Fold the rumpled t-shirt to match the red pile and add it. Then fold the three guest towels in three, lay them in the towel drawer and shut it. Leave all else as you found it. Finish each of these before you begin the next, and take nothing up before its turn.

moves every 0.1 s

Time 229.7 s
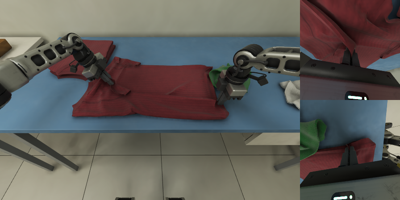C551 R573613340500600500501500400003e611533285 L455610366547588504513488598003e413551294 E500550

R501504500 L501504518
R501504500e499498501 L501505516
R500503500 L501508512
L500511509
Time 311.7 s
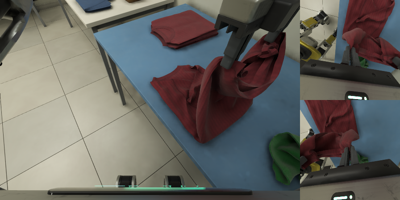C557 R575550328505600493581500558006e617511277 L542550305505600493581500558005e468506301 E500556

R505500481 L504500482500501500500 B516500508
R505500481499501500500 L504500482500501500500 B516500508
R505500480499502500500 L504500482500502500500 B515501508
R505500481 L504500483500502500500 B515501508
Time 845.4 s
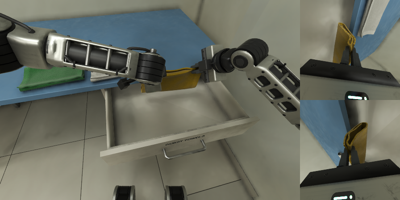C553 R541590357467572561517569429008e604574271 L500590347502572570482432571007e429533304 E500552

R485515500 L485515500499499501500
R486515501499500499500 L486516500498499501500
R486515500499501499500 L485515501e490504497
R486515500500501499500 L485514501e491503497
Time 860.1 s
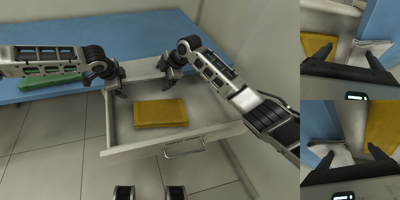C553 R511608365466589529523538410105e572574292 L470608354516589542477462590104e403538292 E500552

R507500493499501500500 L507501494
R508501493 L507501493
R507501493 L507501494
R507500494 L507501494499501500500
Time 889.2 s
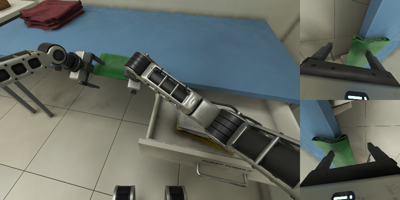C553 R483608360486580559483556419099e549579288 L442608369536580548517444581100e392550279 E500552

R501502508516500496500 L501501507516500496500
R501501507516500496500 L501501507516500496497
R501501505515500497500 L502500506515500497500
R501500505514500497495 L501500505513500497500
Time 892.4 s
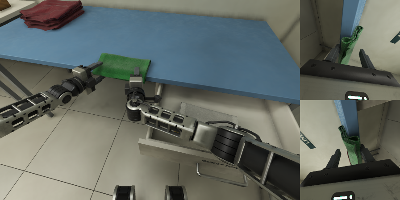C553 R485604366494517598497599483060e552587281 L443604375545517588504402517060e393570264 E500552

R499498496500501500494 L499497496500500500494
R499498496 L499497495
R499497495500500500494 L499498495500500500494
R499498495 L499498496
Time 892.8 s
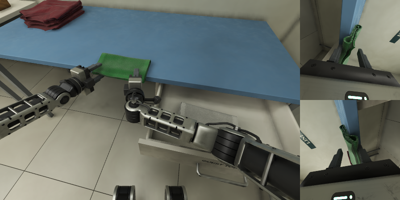C553 R484603364494517598497598483048e553587280 L443603373545517588504402517048e392570262 E500552

R499498496500500500494e502499502 L499498496500500500494
R499497497 L499497497
R500497499500500500494 L500497498500500500494
R500497499 L500498498
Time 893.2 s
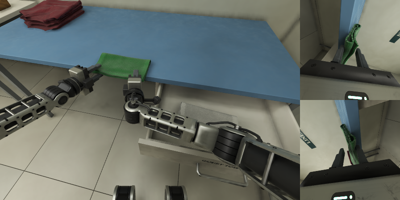C553 R484602363494517598497598483036e553587281 L442602372545517588504402517036e391570260 E500552

R500497498 L500498498
L500498499
L500499500
hold
hold
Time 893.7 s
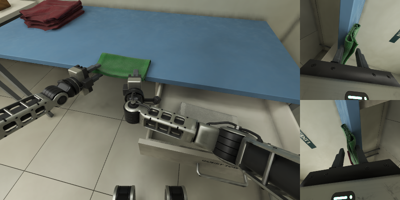C553 R484601363494517598497598483036e553587281 L442601371545517588504402517036e390570260 E500552

R500501502500500500497 L500501501500500500497
R500502503 L500501503
R501501503500500500497 L501501504500500500497
R501501503500500500487 L501502503500500500487
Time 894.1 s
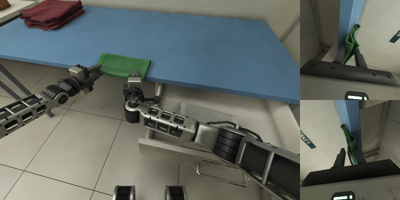C553 R484602364494517598497598483020e553587281 L442602372545517588504402517020e391570261 E500552

R501502502 L501503501
R500503500500500500490 L500503500500500500490
R500503499 L500503499
R499503499500500500495 L500503499500500500493
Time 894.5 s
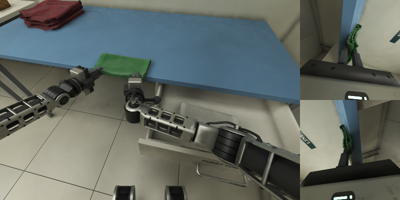C553 R484603364494517598497598483011e553587281 L443603372545517588504402517014e391570261 E500552

R499503499500500500495 L499503500500500500493
R500503499 L499503500500500500494
L500501500500500500494
L500501499500500500494
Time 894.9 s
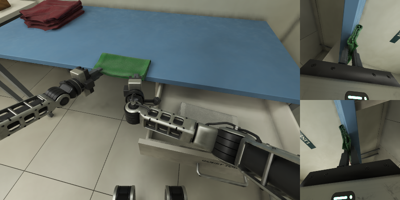C553 R484604364494517598497598483008e553587280 L442604372545517588504402517012e391570261 E500552

hold
L500500500
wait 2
R499495499495500501500 L499494499495499501500
R499489497491500502500 L499488497491499502500
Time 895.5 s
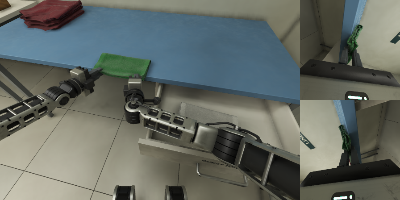C553 R484603363494520598496598480008e553587280 L442603372544520587504402520012e391570260 E500552

R499485496490501502500 L500486496490499503500
R499486496490501502500 L500486496490499503500
R499486496489500502500 L499486496490500502500
R500486497489501502500 L499486496490500502500
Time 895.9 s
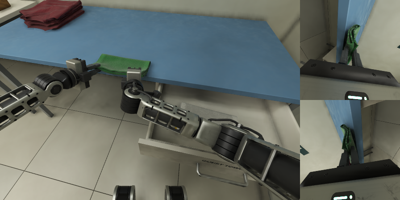C553 R484598362494533594493594467008e553586282 L442597370542533584507406533012e389568259 E500552

R500485496491501502500 L500486495491499502500
R500486494492501502500 L500485494492499502500
R501485493492501502500 L501485494492500502500
R501485493492501502500 L501485494492500502500
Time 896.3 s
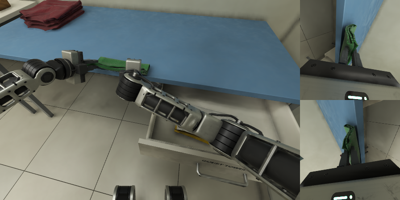C553 R484590359494547588490588453008e551584284 L442590368541546579510412547012e386563261 E500552

R501485494492501501500 L501486493492500502500
R500485494492500501500 L501485493493500502500
R500485493492500502500 L501485493493500502500
R502486492493501502500 L502486493492499502500
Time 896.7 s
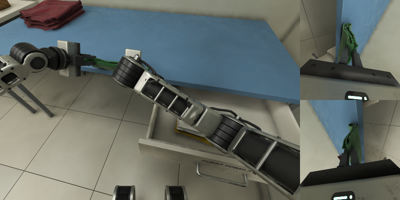C553 R484584356493557582488581442007e549581286 L442584365539557573512419557012e385558262 E500552

R508490490494501501500 L508489491493499502500
R514493488495501500500 L514493488495500502500
R517495487495501500500e511501501 L517495486496500502495
R517495487495501501500 L517495486496499501495
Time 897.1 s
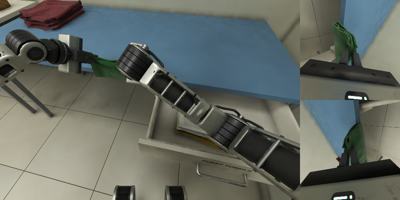C553 R489580351494564577487576436007e551581287 L448580360536564568514424564010e385557265 E500552

R517495487495501501500 L517495487496499501495
R518496486495500500500 L518495487496500502500
R526498488497501500500 L526497489
R535500490499502500500 L535499491
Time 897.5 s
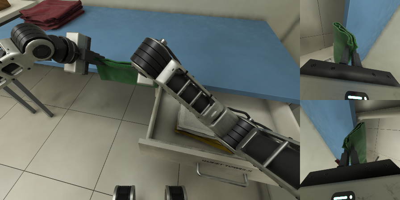C553 R499578345494568573485572432007e557583286 L457578354535568565515428568010e389558269 E500552

R539501491499502499500 L539501491499500501500
R538500491 L539501491
R538501490499501499500 L539500491
R539501490499502500500 L539500492
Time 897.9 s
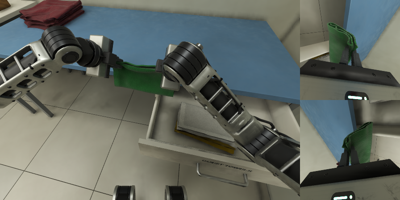C553 R516578341496569573485571432007e571585281 L475578351534569564515429568010e398563278 E500552

R539501491499502500500 L539501492499501501500
R538501491499502499500 L539501491
R538500490499502499500 L539501491
R539500490 L538500492500500501500
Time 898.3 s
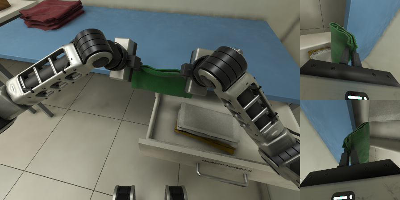C553 R533578337499569572483571431007e585586273 L492578347534570563516429569010e411566286 E500552

R539501491499502500500 L538500492
R538501491498502499500 L539501491
R538500490 L539501491500500501500
R539501490499502500500 L539500491
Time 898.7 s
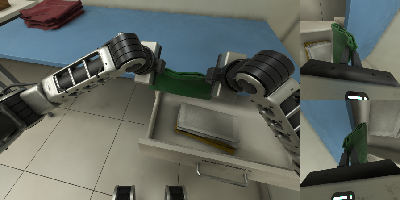C553 R551579333500571571483570430007e599583263 L510579344533570563518430569010e427567293 E500552

R539501490499502500500 L539500491499501501500
R538502491499502499500e525489467 L538502492
R536509494499503499500e520491466 L537509496
R535518497499503499500e516492466 L535517500499501501500
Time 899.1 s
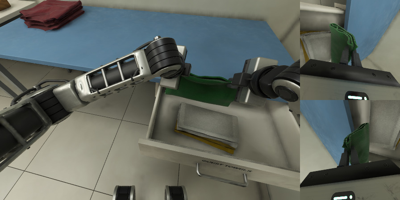C553 R568581330503571570481569430007e610579249 L527581341533571562519431569010e442567296 E500552

R534522499498503499500 L534522501499502501500
R532521499498503500500 L533521501
R524521500 L524521502499501500500
R514521502499501500500 L514521503
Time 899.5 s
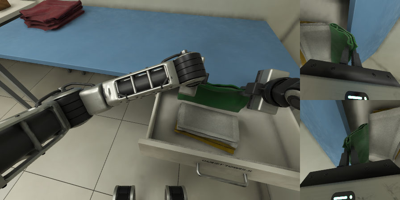C553 R581590330506573568479568430007e615576236 L540590342533573561521432570010e454568295 E500552

R509521504 L508521504499500500500
R508520503499500500500 L508520503499500501500
R506512501 L505512502
hold
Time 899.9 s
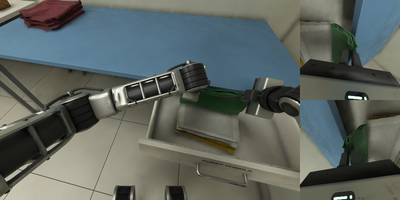C553 R584598331506574568479567429007e615576233 L544598344532574560522433571010e457570293 E500552

L499500500
R499500500
hold
R500500500
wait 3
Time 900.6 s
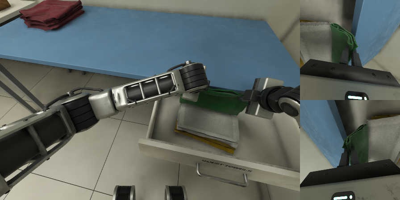C553 R584598331506574568479567429007e615577233 L544598344532574560522433571010e457570293 E500552

R501506500499500500500 L500505500499500500500
R502512500 L501511499
R502514500499500501500 L503514499499500500500
R502513499498500501500 L502514499499500500500
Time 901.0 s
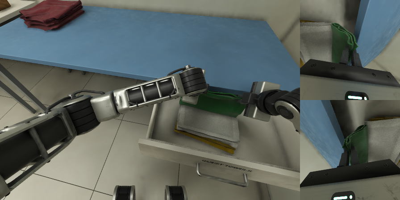C553 R585603331505575566478566428007e614577232 L544603343532574559522434572010e458571292 E500552

R500511495497500501500 L500512495497500501500
R499510490496501501500 L498510491496500501500
R498509488496501501500e498501493 L498509489496500502500
R498510488495500502500e498501493 L498510488495500502500
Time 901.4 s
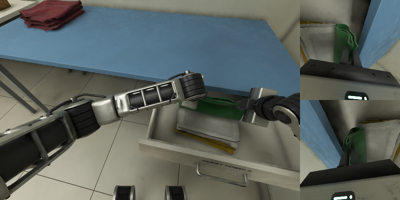C553 R585608327504578562477561424007e614578230 L544607339531578554523439575010e458573291 E500552

R498510489495500502500 L498510488495500501500
R498511488495500502500 L498511488495500501500
R497511488495500501500 L497511488495500502500
R498512488495500501500 L497512488495500502500
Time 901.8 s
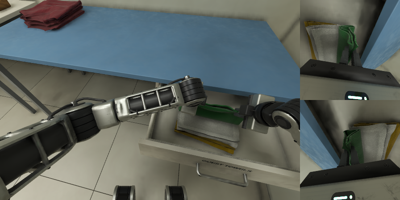C553 R584613322503583556476555420007e614577227 L543612334529583548524445580010e458575289 E500552

R498512488495500502500 L498512488495500502500
R498511488495500502500 L498511489495500502500
R497511488495500501500 L498511488495500502500
R497511488495500501500 L497512488495500501500
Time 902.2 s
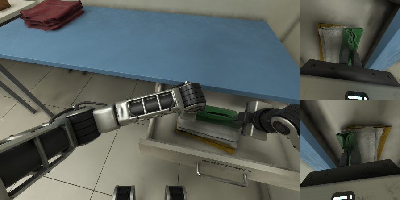C553 R583618317501587550475548416007e614577225 L542618329527587542525452584010e458577288 E500552

R498511489494500502500 L498510489495500501500
R499510490494500502500 L498509490495500502500
R498509491494500502500 L498510491494500502500
R498509490494500502500 L498510491494500502500
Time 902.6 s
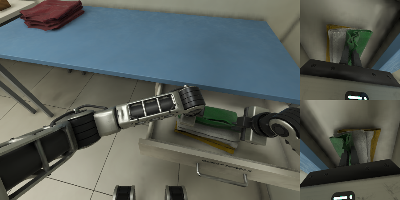C553 R582622312498591542473540412007e614576224 L541622324525591534526460588010e458578286 E500552

R498509490495500502500 L498509490495500502500
R498510490495500502500 L498509490495500502500
R498510490494500502500 L498509491494500502500
R498509491494500501500 L498509491495500501500
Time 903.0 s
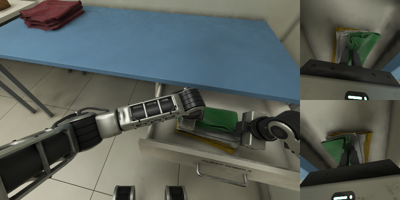C553 R581626308496594535473532409007e614576223 L540626320522594527527468591010e459579285 E500552

R499505495 L499505494497500501500
hold
hold
hold
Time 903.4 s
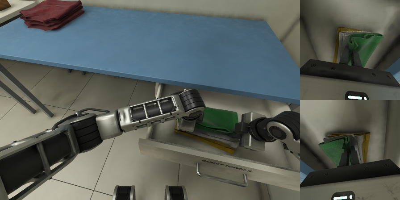C553 R581627307496594533473531409007e614576223 L540627319522594525528469591010e459580285 E500552

R500501499498499501500 L500501499499499500500
R500501498497498501500 L499501497498498500500
R500501498497498501500 L499501495497498501500
R500501498497498501500 L499501496497498501500
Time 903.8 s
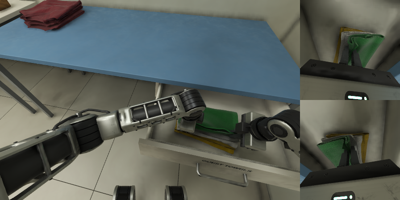C553 R581628306494595530474527407007e615576224 L540627318521595522526473593010e460580284 E500552

R500501499497498501500 L499502496497498501500
R500501499497498501500 L498502496497498501500
hold
L500500499
R500500499499500500500
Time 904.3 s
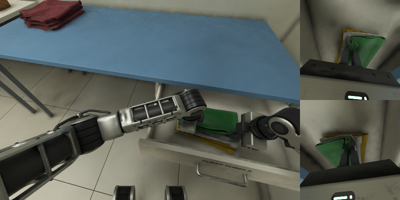C553 R581628306492596527476524406007e615575226 L540628316519596520524476594010e460580284 E500552

hold
hold
R499500499499500500504 L500499499498500501510
R499500497497500501515 L499499498497501501512
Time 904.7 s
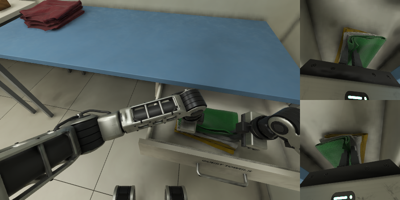C553 R581628306492596526476523406007e615575226 L540628316519596519524477594021e461580284 E500552

R499499497496500501500 L499499498497501501500
R500499497496501501511 L499499498496500501512
R499499497496501501500 L500499497496500501500
R499499497496500501500 L500499497496500501500
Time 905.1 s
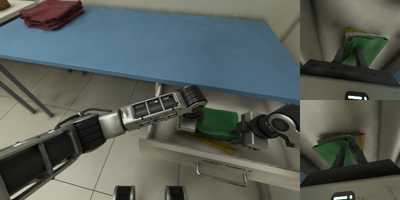C553 R581628304491598520475517405034e616575228 L539627315518598513525483595034e461580284 E500552

R499499495495500501500 L500498495495500501500
R499498493494500502500 L499498493494500501500
R499498492494500502500 L498498492494500502500
R499498492494500502500 L498498492494500502500
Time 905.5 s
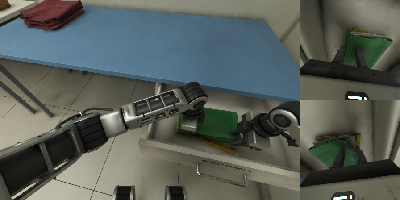C553 R580627301489599512475509404033e616574229 L539627312516599505525491596034e463579284 E500552

R498497493493500502500e499502504 L499498492494500502500
R499496493494500502500 L499497493494500502500
R499491496497500501500 L499490496
R499484499 L499484499
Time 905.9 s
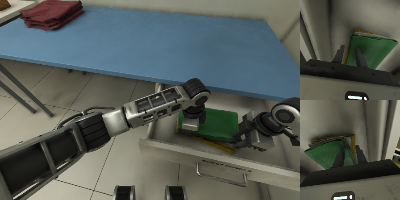C553 R580625298486599504474500403033e616574231 L538624309514599497525499597034e464578285 E500552

R499481501 L499482501501500500500
R500481500501500500500 L499481502
R503481498501499502500 L493478506502499498500
R506482494499498504500 L487475510504499496500
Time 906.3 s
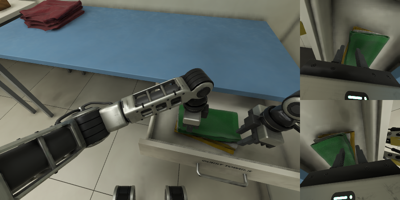C553 R580616298485599505475501403033e619571231 L537615311515599499525497597034e462576287 E500552

R507482493499498505500 L485474512505498496500
R507482493499498505500 L485474512504498496500
R507482493499497505500 L485474512504498496500
R507483493499498504500 L486477511504498496500
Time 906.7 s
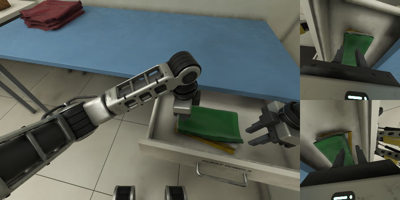C553 R583608295478597503479498402033e621567227 L530603316521597507521488597034e454575290 E500552

R504489495499499503500 L491486506
hold
L500500501
hold
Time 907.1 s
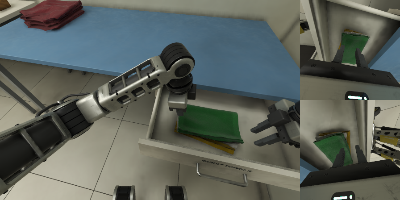C553 R584605294475597502480496402033e621566226 L528600317523597509520486597034e452574291 E500552

R500500499500500500494 L499499500
R501501490500500501500 L488493504502500499500
R502501481499500503493 L477486509505500499500
R502501477499500504500 L472484510505500499500
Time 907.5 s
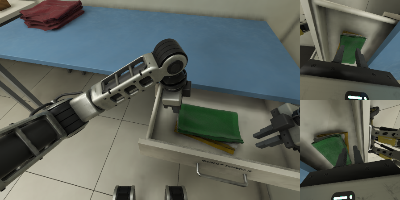C553 R585605290473596501480495402021e620567222 L522597319524596513520482596034e447574291 E500552

R503502476499500504494 L472484510505500499500e473494505
R502502476499500504500e491501473 L472483510505500499500e470489507
R502501477499501504495e493495473 L472483511505500499500e468484507
R501502477500500503500e490497474 L475486510505500499500e471486504
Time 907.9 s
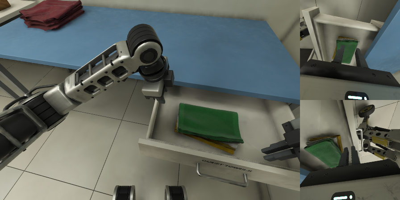C553 R586605279467594500479493402010e616568209 L510589324526595520520474595034e434569293 E500552

R499505478500500502500 L478489509505500499500
R498506478500500502500 L479489508505500499500
R498505478500500502490 L479489509505500499500
R497505478500500502500 L479489509505500499500
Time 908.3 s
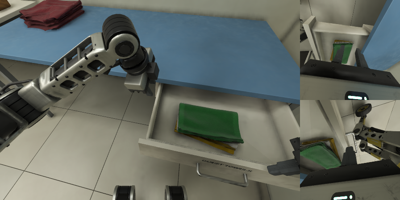C553 R586607270464593501480493402000e609568198 L501584327527593527519468593034e424566292 E500552

R497506480501500502500 L481490508504500499500
R497510488505500500500 L488494505503500500500
R498515497510500498500 L496498502501500500500
R497517501512500497500e467510480 L500500500
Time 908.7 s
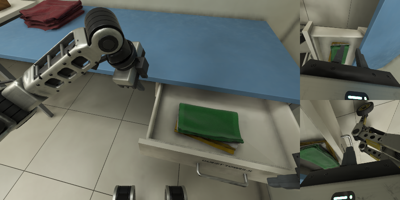C553 R585612264463593509480501402000e600569187 L494581329528591532519462591034e419565291 E500552

R497516501513500497500e458516483
R496516502513500497500e455516485
R496516502513500497500e455513488
R497516501512500497500e459507489
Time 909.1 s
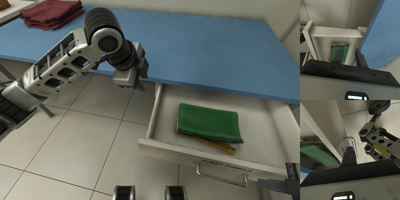C553 R583619264467590527480521404000e581576180 L494581329528591532519462591034e419565291 E500552

R497515501511501497500
R498509500507501498500
hold
hold
